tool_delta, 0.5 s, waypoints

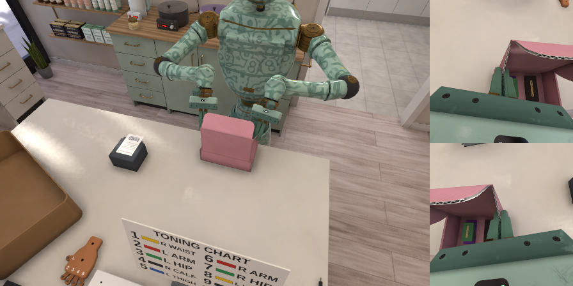R -58 759 749, -7 73 -68, -99 0 11, 2. L 163 757 685, -33 73 -60, -88 -1 47, 3. Base. Camera 938, -1 76 65, 100 1 0

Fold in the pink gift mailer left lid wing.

R471485497475533523498 L471513498526533477498 B500500500
